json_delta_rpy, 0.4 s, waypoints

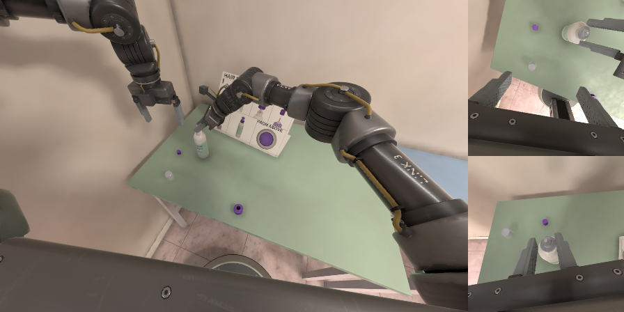R 607 223 183, 2 72 -69, 100 -3 0, 29. L 518 297 278, 0 0 -100, -2 -100 0, 106. Base. Camera 126 11 600, 63 8 -77, 13 -99 0

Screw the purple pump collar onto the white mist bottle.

{"right": {"position": {"x": 3.9, "y": -58.4, "z": -6.9}, "rotation": {"roll": 15.2, "pitch": -0.4, "yaw": 3.8}, "grip": 0.76}, "left": {"position": {"x": -40.4, "y": -66.9, "z": -53.2}, "rotation": {"roll": 0.0, "pitch": 0.0, "yaw": -17.5}, "grip": 0.86}}
